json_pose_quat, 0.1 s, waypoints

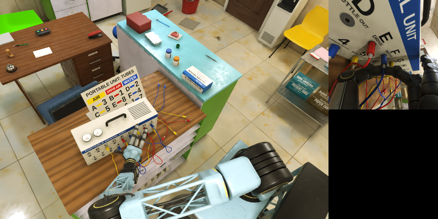R 653 58 108, 68 -67 -30, -13 -50 85, 0, tips 0 -10 155, 30 105 171, 0 6 156, -30 105 171. Base. Camera 147 449 1303, 36 -47 -80, -70 -71 9
{"arm": {"position": [0.653, 0.058, 0.108], "rotation": [0.480, 0.795, 0.130, 0.346], "gripper": 0.000, "thumb": [0.000, -0.010, 0.155], "index": [0.030, 0.105, 0.171], "middle": [0.000, 0.006, 0.156], "ring": [-0.030, 0.105, 0.171]}, "base": [0.000, 0.000, 0.000]}

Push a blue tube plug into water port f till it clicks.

{"arm": {"position": [0.663, 0.055, 0.108], "rotation": [0.481, 0.795, 0.129, 0.345], "thumb": [0.000, 0.001, 0.149], "index": [0.030, 0.098, 0.175], "middle": [0.000, -0.011, 0.147], "ring": [-0.030, 0.097, 0.175]}}
